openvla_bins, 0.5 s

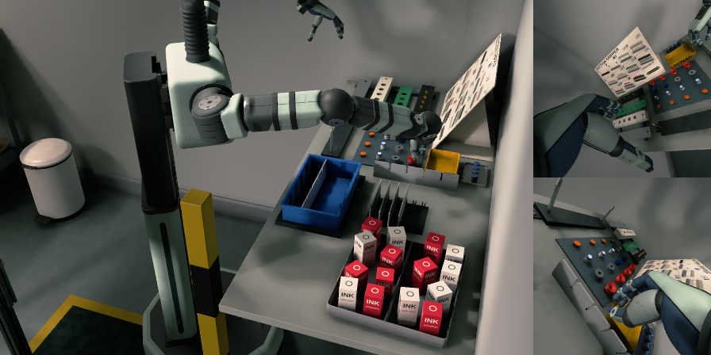R 438 -68 1740, 3 77 64, 18 -64 75, 10, tips 13 28 104, 18 51 105, 4 51 105, -11 51 102. L 187 -447 1866, 3 81 58, -98 13 -12, 81, tips 13 10 103, 18 -89 104, 3 -89 105, -11 -90 102. Base. Camera 1076, -3 -81 -58

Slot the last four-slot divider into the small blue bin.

130 156 143 128 128 128 31 128 128 128 128 128 128 128 128 128 128 128 128 128 128 128 128 128 128 255 128 128 128 128 128 128 128 128 128 128 128 128 128 128 128
